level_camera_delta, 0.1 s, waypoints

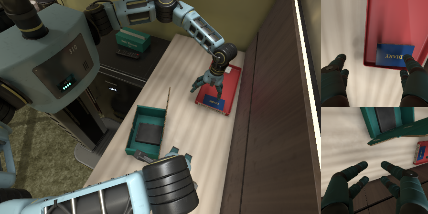R 57 455 87, 15 95 27, 45 -31 84, 25, tips 19 -21 131, 19 21 131, -19 21 131, -19 -21 131. L 251 595 476, -2 100 0, 95 2 -32, 112, tips 19 66 131, 19 -66 131, -19 -66 131, -19 66 131. Base. Camera 1534, 4 84 54, 100 -4 0

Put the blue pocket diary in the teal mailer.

R500500500499499501499t500501501i500500501m500500500r500500500 L552509485500504498500i500500500m500499500 B500500500
